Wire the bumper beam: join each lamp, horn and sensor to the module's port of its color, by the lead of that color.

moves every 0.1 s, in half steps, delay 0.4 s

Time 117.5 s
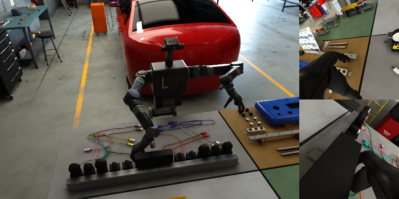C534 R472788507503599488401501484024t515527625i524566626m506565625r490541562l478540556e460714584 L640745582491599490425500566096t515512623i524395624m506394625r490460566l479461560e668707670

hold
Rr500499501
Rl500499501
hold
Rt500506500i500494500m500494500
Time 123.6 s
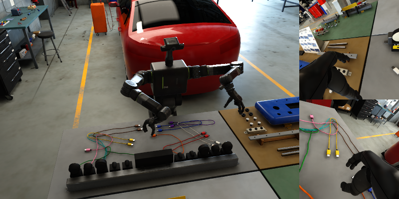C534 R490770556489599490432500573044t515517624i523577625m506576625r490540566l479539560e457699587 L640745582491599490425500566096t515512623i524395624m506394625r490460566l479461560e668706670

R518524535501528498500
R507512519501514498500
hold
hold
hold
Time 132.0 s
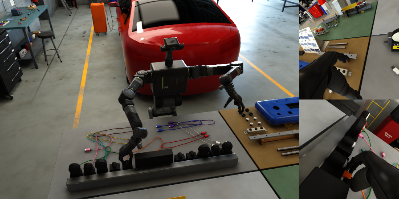C534 R453786503503599487402501482016t514530624i523561626m506560625r490543556l478542551e452715586 L640745582491599490425500566096t515512623i524395624m506394625r490460566l479461560e668707670

Rt501499500i500502500m500502500r500499501l500499501
Rr500497503l500500503
R498498506i501501500m500501500r500498506l501498505
R496498515m500501500r500499504l500499503
R495498525r500500503l501498505
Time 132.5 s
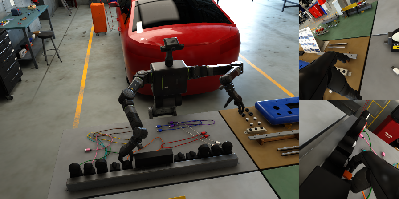C534 R453786503504599487402501482023t514527624i523565626m506564625r490543556l478542551e452715586 L640745582491599490425500566096t515512623i524395624m506394625r490460566l479461560e668707670

R495498535500502503500r500500502
R493500536r500500502
R494500532499502502500r500500502l500500502
R496500523r500500502
Rr500500502
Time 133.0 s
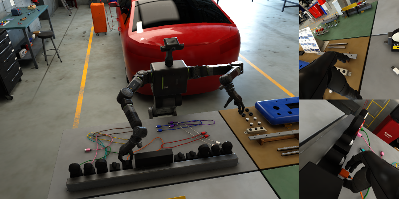C534 R453786506503599487402501483024t514527624i524566626m506566625r490540562l478539557e449714587 L640745582491599490425500566096t515512623i524395624m506394625r490460566l479461560e668707670

R500498503r500500502
hold
hold
Rt501503500i500497500m500497500
R502498501t501505500i500494500m500495500
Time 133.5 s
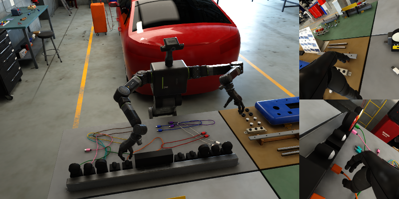C534 R452787512502599486401499484024t514527624i524566626m506566625r490540565l478539560e443712589 L640745582491599490425500566096t515512623i524395624m506394625r490460566l479461560e668707670

R503498500
R503498497t500504500i500494500m500495500
Rt500504500i500494500m500495500
R500498500t500504500i500494500m500495500
R500498500t500504500i500494500m500495500
R500498497t500504500m500495500
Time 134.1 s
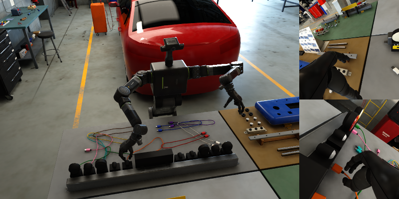C534 R452787512502599486401499484016t515531624i524561626m506562625r490540566l478539560e444712589 L639745582491599490425500566096t515512623i524395624m506394625r490460566l479461560e668707670

R498498490t500504500i500499499m500495500
R498498483t500505500m500495500
R502496478t501506500m500495500
R506492477498500499500t502507499i500501500m500495499
R509492476t502508499m500495499
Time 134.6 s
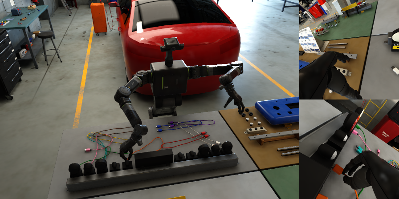C534 R453786511502599486401499484004t515536625i524554626m506555625r490540566l478539560e445712589 L639745582491599490425500566096t515512623i524395624m506394625r490460566l479461560e668707670

R509494479t504517494i499493498m499492495r500500499l501500499
Rt504514495i500495498m499493496r500500498l501500497
R505498491t504511497i500495499m500494497r500500497
R503500497m500494497r500501498
R500500503
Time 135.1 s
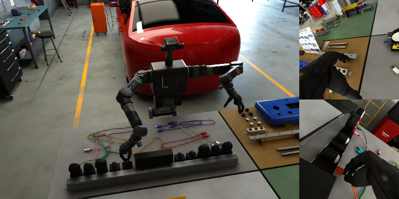C534 R452786508502599487401500485000t512538625i523555625m506551627r490540566l478539560e448714587 L639745582491599490425500566096t515512623i524395624m506394625r490460566l479461560e668707670

R500500503
hold
hold
hold
Rt503508498i500498499m500497498
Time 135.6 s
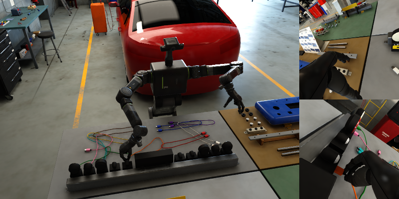C534 R452786508502599487401500485000t512539625i524555626m506551627r490541563l479539557e447713588 L639745582491599490425500566096t515512623i524395624m506394625r490460566l479461560e668707670

Rt503495499i500508500m501509499r500500501l500500501
Rt502481499i501518500m500523499r500500502l500500502
Rt502476499i501519500m500526499
Rt500479500i500521499m499520500r500500502l500500502
Rt500490500i499511500
Ri499505500m500503500
hold
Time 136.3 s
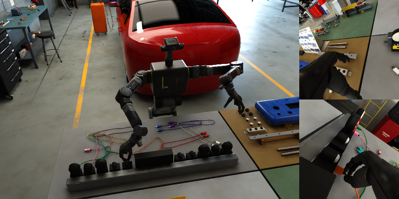C534 R453786508502599486401500484021t515529625i524566626m507565626r490541564l479539558e447713588 L640745582491599490425500566096t515512623i524395624m506394625r490460566l479461560e668707670

hold
hold
hold
hold
hold
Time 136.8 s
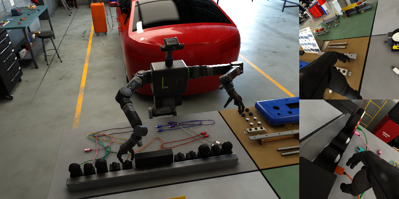C534 R452786508502599486401500484050t515515625i524580626m506580626r490541566l479539560e446713588 L640745582491599490425500566096t515512623i524395624m506394625r490460566l479461560e668707670

R499496502
R498484506
R496466515
R503448528500498500500
R513434544500494500500
R536436553500484500500
R571454556500470500500e479458519
R600474554500460500500e497464510
R618488551501454498500
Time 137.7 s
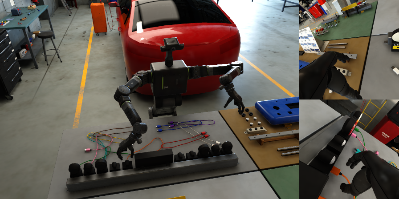C534 R452780511502599486401500484050t515515625i524580626m506580626r490541566l479539560e443709590 L640745582491599490425500566096t515512623i524395624m506394625r490460566l479461560e668707670

R625494549503452500500
R628494549502452501500
R627494551500452500500
R628494552501450498500
R627494551501450498500
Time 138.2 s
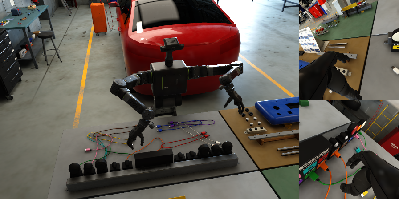C534 R473770524506599487410499457050t515515625i524580626m506580626r490541566l479539560e438699594 L640745582491599490425500566096t515512623i524395624m506394625r490460566l479461560e668707670

R627496551501450498500e555486483
R628496549500450497500
R627494548500452497500
R627494551500452500500
R627494551500450500500
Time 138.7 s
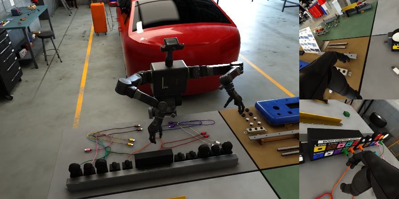C534 R507769537510599491437499423050t515515625i524580626m506580626r490541566l479539560e448696590 L640745582491599490425500566096t515512623i524395624m506394625r490460566l479461560e668707670

R625494549501450498500
R624494548501452498500
R625494549500452497500
R627494551498450499500e582504501
R624494548498452499500e581504505
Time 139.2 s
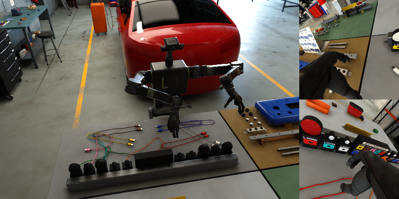C534 R541768550512599496477499403050t515515625i524580626m506580626r490541566l479539560e466695586 L640745582491599490425500566096t515512623i524395624m506394625r490460566l479461560e668707670

R618494546500454500500
R600494539501462498500
R571494527500472497500
R538496516500484497500e523520501
R512496507
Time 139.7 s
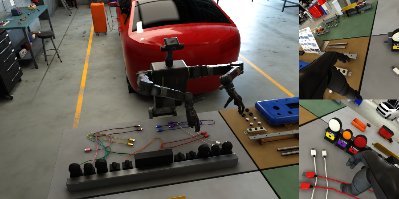C534 R574767563513599502521500402050t515515625i524580626m506580626r490541566l479539560e487696585 L640745582491599490425500566096t515512623i524395624m506394625r490460566l479461560e668706670

R499498502
hold
hold
hold
B501501501
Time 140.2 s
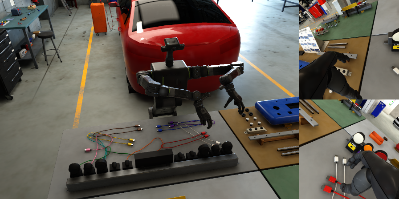C534 R591767569512599506542500409050t515515625i524580626m506580626r490541566l479539560e497700586 L640745582491599490425500566096t515512623i524395624m506394625r490460566l479461560e668707670

B501502503
hold
hold
hold
hold
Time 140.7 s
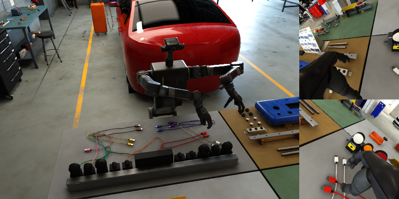C534 R592766569513599505542500409050t515515625i524580626m506580626r490541566l479539560e497700586 L640745582491599490425500566096t515512623i524395624m506394625r490460566l479461560e668707670

hold
hold
hold
R502508504499496502500t500504500i500497500m500497500e505520497
R508522506497490503500t500509500i500492500m500492500e508544494
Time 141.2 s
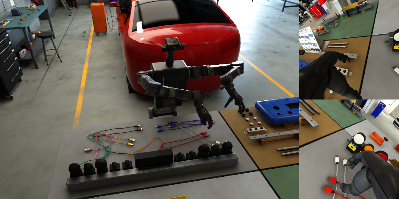C534 R592767569513599506542500409050t515515625i524580626m506580626r490541566l479539560e498700586 L641745582491599490425500566096t515512623i524395624m506394625r490460566l479461560e668707670

R514538511497482503500t500513500i500488500m500488500e512562492
R518546512496478505500t500508500m500491500e511576493
R521554512495476506500t501510498i500494499m500495499r500500499l500500499e520584498
R523554514495476506500t500501500i500497500m500498500r500499500l501500500e516582503
R523552514496476505500t500504499i500496499m500497499e515580507
R520554514496478505500t501516495i499490498m499490497r500500498l500500498e517578511
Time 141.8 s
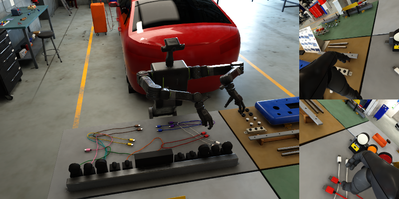C534 R594771570510599505548500412035t515522625i524573626m506572626r490541566l479539560e499707585 L641745582491599490425500566096t515512623i524395624m506394625r490460566l479461560e668707670

R514548511496482505500t500501500i500498500m500499500r500500501l499500500e513566513
R508540509496488502500t501512496i499494498m500494498r500500499l500500499e511546512
R503532505t499491503i501505501m500504502r500500501l500500501e506532508
R500526503r500500501e504530508
R499520502e502530507
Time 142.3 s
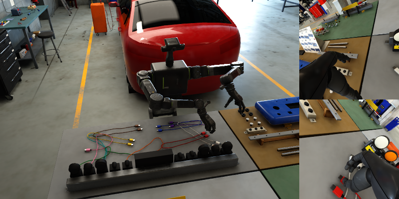C534 R600786573504600503566500425016t515532623i523563625m506564624r490540565l479539559e502728586 L641745582491599490425500566096t515512623i524395624m506394625r490460566l479461560e668707670

R497512500e502524507
R497508500
R497500500
hold
Rm501500500
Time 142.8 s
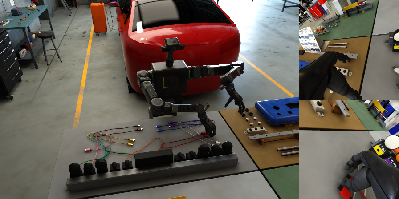C534 R602794574503600502570500428020t515530624i524565625m506565625r490540566l478539559e504738588 L641745582491599490425500566096t515512623i524395624m506394625r490460566l479461560e668707670

hold
Rt500506500i500496500m500495500
Rt500505500
Rt500506500i500495500m500495500
R497502500t500506500i500495500m500495500
Ri500495500m500495500
Rt500506499i500495500m500495500
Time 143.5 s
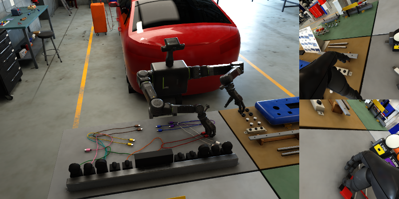C534 R602795574503600502569500428017t515531625i524563625m506563625r490540566l478539559e503740588 L641745582491599490425500566096t515512623i524395624m506394625r490460566l479461560e668707670

Rt500502499i500495500m500499499
Rt500502499i500495500m500500499
Rt500503499i499497500m500498499
Rt501513496i498497498m499493498r500500498l501500499
Rt502523492i498493496m499488495r500500497l501500497
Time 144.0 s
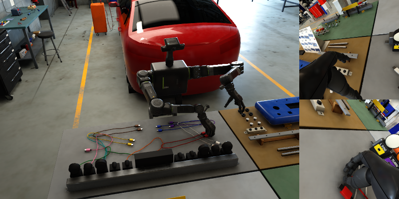C534 R602795574503600502570500428007t515535625i524556625m506557626r490540566l478539559e503740588 L641745582491599490425500566096t515512623i524395624m506394625r490460566l479461560e668707670

Rt503529488i498491495m499486493
Rt501525489m499485493r500500497
Rr500500497l501500498
Rt499523490l501501498
Rm500485492r500500497l500501498
